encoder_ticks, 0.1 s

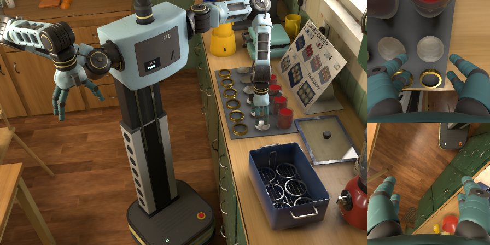R joints 41 134 -13 119 -44 101 102, 264 -394 1410, 0 0 -100, 0 100 0, 112, tips 19 -66 131, 19 66 131, -19 66 131, -19 -66 131. L joints 88 80 -125 120 -111 59 10, 335 334 987, 0 0 -100, 81 -59 0, 71, tips 19 44 131, 19 -44 131, -19 -44 131, -19 44 131. Torso joints 906. Base. Camera 1195 -673 2081, -62 44 -65, 62 78 -8
2509,3573,1898,3401,1550,3197,3211,112,19,-66,131,19,66,131,-19,66,131,-19,-66,131,3046,2955,625,3418,781,2715,2167,71,19,44,131,19,-44,131,-19,-44,131,-19,44,131,906,0,0,2048

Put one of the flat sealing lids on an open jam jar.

2508,3573,1899,3400,1550,3197,3211,112,19,-66,131,19,66,131,-19,66,131,-19,-66,131,3036,2939,622,3391,785,2697,2160,72,19,44,131,19,-44,131,-19,-44,131,-19,44,131,906,0,0,2048
